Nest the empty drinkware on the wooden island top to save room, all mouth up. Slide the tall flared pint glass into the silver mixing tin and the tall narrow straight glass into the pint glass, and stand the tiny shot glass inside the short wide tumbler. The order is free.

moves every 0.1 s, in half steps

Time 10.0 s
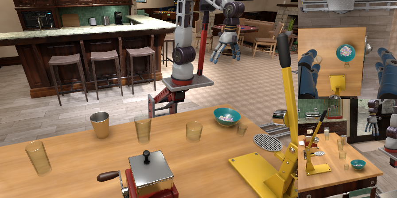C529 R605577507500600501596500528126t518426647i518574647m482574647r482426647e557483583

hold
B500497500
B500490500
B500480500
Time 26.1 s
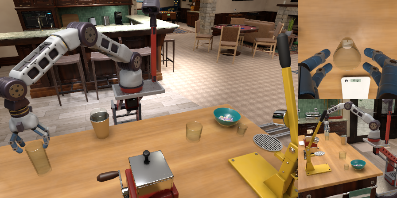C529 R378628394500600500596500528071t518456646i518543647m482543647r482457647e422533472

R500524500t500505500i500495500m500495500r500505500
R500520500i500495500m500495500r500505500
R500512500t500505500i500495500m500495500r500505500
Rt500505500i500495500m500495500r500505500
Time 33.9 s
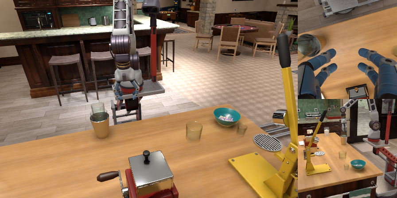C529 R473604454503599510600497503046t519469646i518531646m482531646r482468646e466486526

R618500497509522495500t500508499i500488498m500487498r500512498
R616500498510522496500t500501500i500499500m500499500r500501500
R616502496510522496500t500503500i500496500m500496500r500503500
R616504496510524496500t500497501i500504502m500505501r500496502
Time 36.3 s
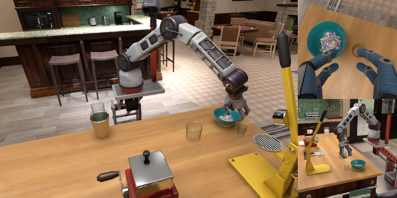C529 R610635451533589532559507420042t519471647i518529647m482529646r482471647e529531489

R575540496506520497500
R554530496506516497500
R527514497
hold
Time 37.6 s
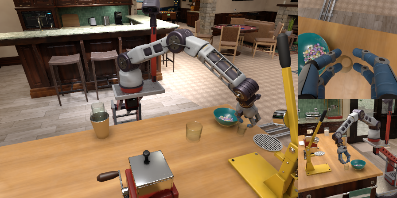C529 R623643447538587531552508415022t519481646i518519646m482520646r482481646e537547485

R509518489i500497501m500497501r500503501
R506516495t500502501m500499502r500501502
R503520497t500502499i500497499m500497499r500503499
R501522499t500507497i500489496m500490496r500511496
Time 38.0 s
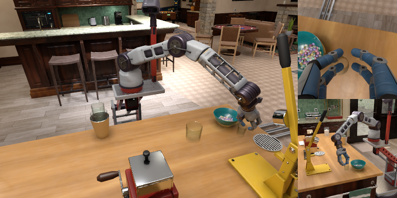C529 R624647445538587532552508415015t519485646i518516646m482516646r482484647e538551484

R500522500t500502500i500497500m500498500r500503500
R500520500t500502501i500498501m500498501r500502501
R500514500t500501502i500500502m500500502r500500502
Rt500503501i500497501m500497501r500503501
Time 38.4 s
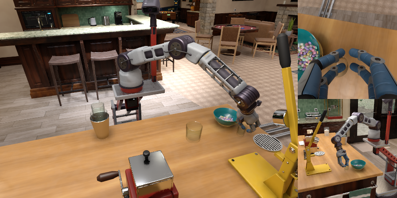C529 R624651445538587532552508415007t519488646i518511646m482512646r482488646e539553483

R500500500t500504500i500496500m500496500r500504500
Rt500505500i500495500m500496500r500505500
Rt500505500i500495500m500495500r500505500
Rr500501500
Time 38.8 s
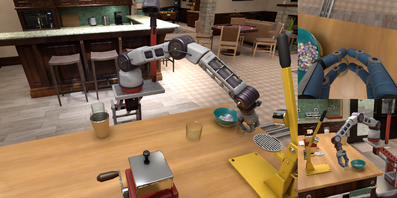C529 R624651445538587531552508415000t519493647i518507647m482509647r482492647e539553483

Rt500502499i500496498m500497499r500504498
Rt500503498i500495497m500496498r500506497
hold
Rm500496498
hold
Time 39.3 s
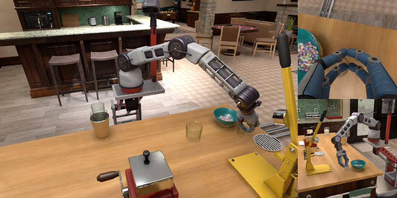C529 R624651445538587531552508415000t519494647i518506646m482508647r482492647e539553483

R500498500
R500486500
R499468501
R494444503
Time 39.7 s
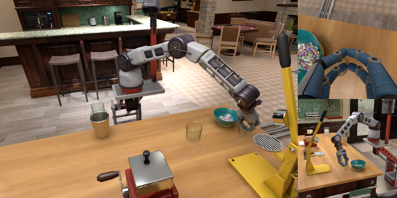C529 R624648445538587531552508415000t519494646i518506646m482508646r482492647e538551484

R489426502497502500500
R476408503494504497500t500502498i500496498
R462400506493504496500
R442406511493502496500
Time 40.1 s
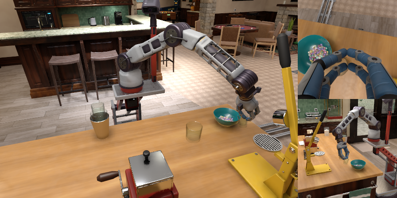C529 R620630446540587528550504414000t519493646i518506646m482508646r482492647e532536488

R427420513492502497500
R412434517492502497500
R403448516492502497500
R396474518494502497500
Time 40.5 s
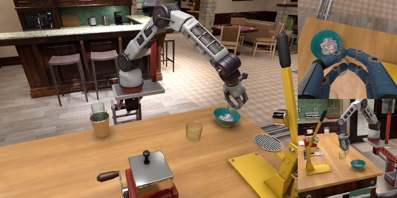C529 R603616449543587521549497413000t519493646i518506646m482508646r482492647e518516496

R393496517494502497500
R393514517493502498500
R400518516492502497500
R420518514494502497500
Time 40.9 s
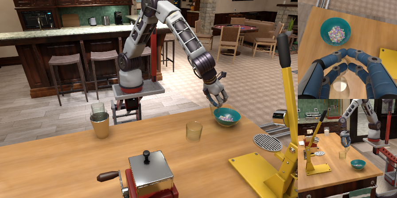C529 R581617452546587516547491412000t519493646i518506646m482508646r482492647e505505501

R443512509496502498500
R472508505
hold
hold
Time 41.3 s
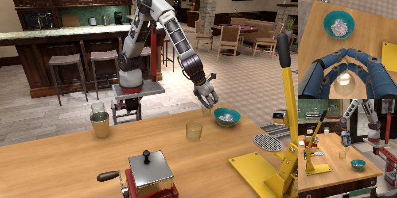C529 R574619453547587514546489412000t519493646i518506646m482508646r482492647e501502503

R500498500
hold
hold
Rt500502499
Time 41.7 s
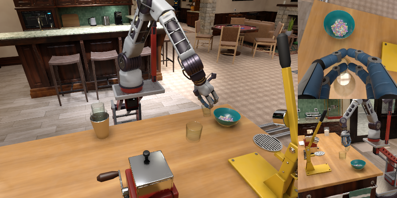C529 R574619453547587514546489412000t519493646i518506646m482508646r482492647e501502503

hold
hold
hold
hold
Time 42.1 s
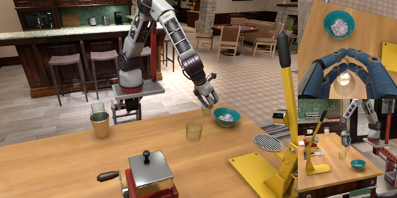C529 R574619453547587514546489412000t519493646i518506646m482508646r482492647e501502503

hold
hold
hold
R483502488500498500500
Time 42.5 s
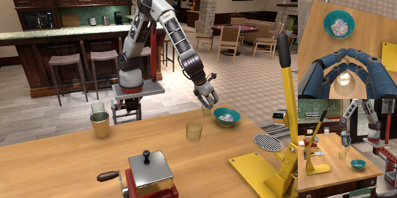C529 R574619453547587514546489412000t519493646i518506646m482508646r482492647e501502503

R465502478
R449506466
R445508464
R443516463
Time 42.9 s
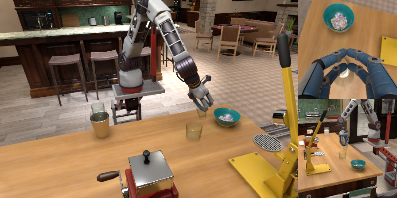C529 R565620447547587515547489412000t519493646i518506646m482508646r482492647e498503499

R450526467
R470546479
R489562491
R500570500
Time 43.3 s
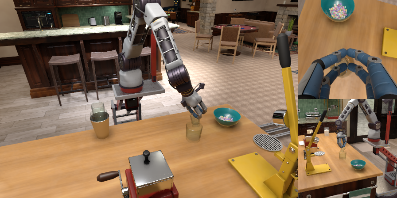C529 R558629443547587515547489412000t519493646i518506646m482508646r482492647e497507493

R500568500
R500560500
R500548500
R500530503
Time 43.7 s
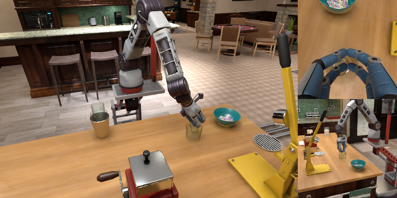C529 R558641443547587515547490412000t519493646i518506646m482508646r482492647e500513487

R498516504
R498510504
R498508504i500497499
hold
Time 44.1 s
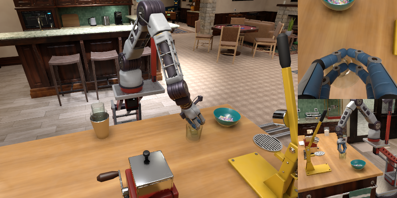C529 R558644444547587514547489412000t519493646i518506646m482509646r482493647e501514486

R499502501
hold
R500500500
hold
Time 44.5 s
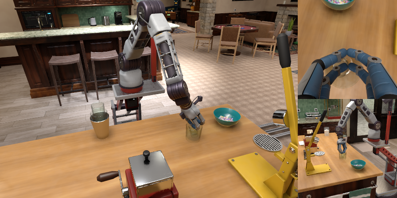C529 R557644444547587514547489412000t519493646i518506646m482509646r482493646e501514486

R500498500t499500500i500500499m500498499r500502499
R500496500t500495500i500505500m500502499r500496499
R500494500t500492501i500509501m500505500r500493500
R500490500t500497501i500504501m500501500r500497500
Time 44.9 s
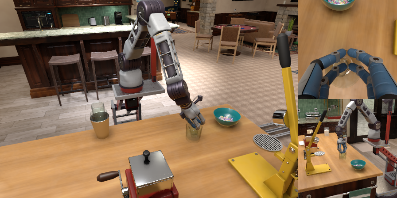C529 R558644444547587515547489412005t519489646i518510646m482510646r482490646e501514486

R500484500t500497501i500505501m500504501r500495501
R500478500
R500466500t500495500i500506500m500506500r500494500
R500450500t500499500i500501500m500501500r500499500
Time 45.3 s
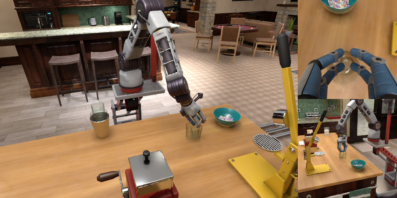C529 R558639444547587515547489412014t519485647i518515647m482514647r482485647e499511488

R500428500t500497500i500503500m500503500r500497500
R500412500t500499500i500501500m500501500r500499500
R499410501t500495500i500505500m500505500r500495500
R499424501t500493500i500507500m500508500r500492500
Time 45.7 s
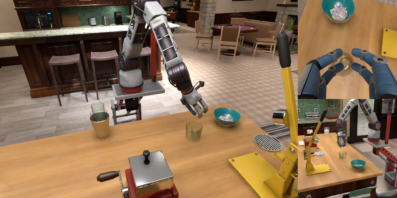C529 R558623444547587514547489412019t519482647i518518647m482517647r482483647e495503496

R500454500t500490500i500510500m500510500r500490500
Rt500489500i500511500m500511500r500489500
Rt500489500i500512500m500512500r500488500
Rt500489500i500512500m500512500r500488500
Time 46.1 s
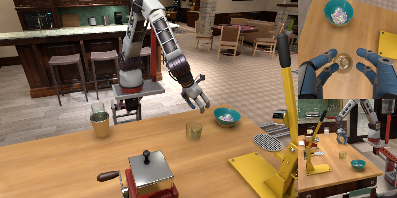C529 R558617444547587514547489412044t519470647i518529647m482529647r482471647e493501499

Rt500489500i500512500m500512500r500488500
Rt500489500i500512500m500512500r500488500
Rt500489500i500512500m500512500r500488500
Rt500489500i500512500m500512500r500488500
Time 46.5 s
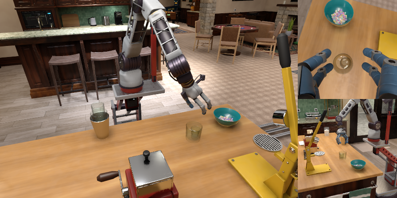C529 R558617444547587515547489412068t519458647i518542647m482542647r482458647e493501499

Rt500491500i500510500m500510500r500490500
hold
hold
hold
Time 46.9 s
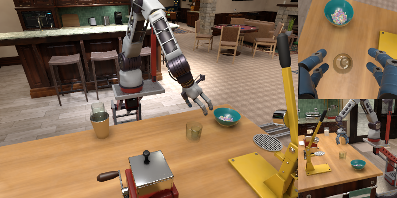C529 R558617444547587515547489412090t519447647i518553647m482553647r482447647e493501499

hold
hold
hold
hold
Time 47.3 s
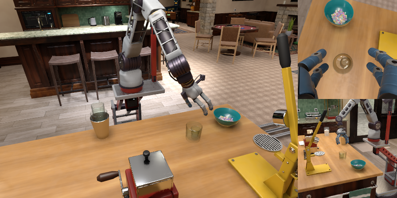C529 R558617444547587515547489412090t519447647i518553647m482553647r482447647e493501499

hold
hold
hold
hold
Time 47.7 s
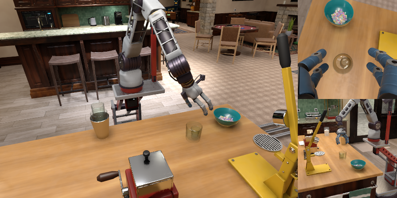C529 R558617444547587515547489412090t519447647i518553647m482553647r482447647e493501499

done
